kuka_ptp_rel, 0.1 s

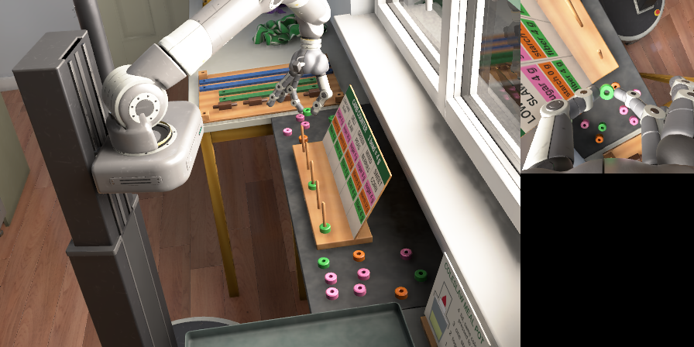R joints -35 62 37 76 -60 83 -102, 398 483 133, -11 -25 -96, -91 42 0, 23, tips 0 -25 176, 30 109 169, 0 22 178, -30 109 169. Torso joints 877. Camera 531 -1227 1083, -14 81 -56, 99 10 -11

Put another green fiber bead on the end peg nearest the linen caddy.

PTP_REL {A1 2.47, A2 -2.28, A3 0.54, A4 4.48, A5 1.38, A6 -2.84, A7 3.32}
GRIP(8.2)
SET_index({index_x 0.0, index_y -4.0, index_z 2.4})
SET_middle({middle_x 0.0, middle_y -1.1, middle_z -1.1})
